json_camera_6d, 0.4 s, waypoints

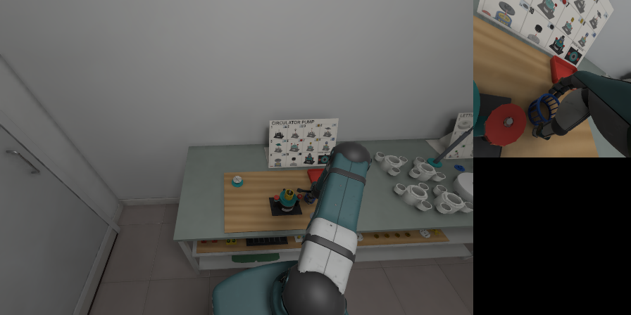R 406 210 1085, 0 68 73, 47 -64 60, 71, tips 15 2 125, 24 88 125, 7 89 126. Camera 1739, 0 -68 -73
{"arm": {"position": [0.406, 0.210, 1.085], "rotation": [-0.883, -0.344, 0.321, 0.470, -0.643, 0.605], "gripper": 0.071, "thumb": [0.015, 0.002, 0.125], "index": [0.024, 0.088, 0.125], "middle": [0.007, 0.089, 0.126]}}

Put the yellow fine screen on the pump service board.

{"arm": {"position": [0.406, 0.193, 1.067], "rotation": [-0.883, -0.344, 0.318, 0.469, -0.643, 0.605], "gripper": 0.072, "thumb": [0.015, 0.003, 0.125], "index": [0.024, 0.091, 0.125], "middle": [0.007, 0.091, 0.126]}}
